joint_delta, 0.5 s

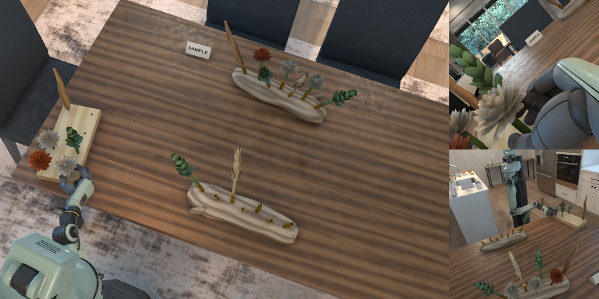R joints -78 -12 129 -40 -47 117, 271 491 75, 5 97 -24, 100 -5 0, 22, tips 20 35 148, 31 75 150, 8 76 150, -13 48 79. Torso joints 439. Camera 146 -364 1746, 35 31 -89, 78 -62 9

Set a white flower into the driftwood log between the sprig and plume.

R500500500500500500478t499508501i500488500m500490500r500500500
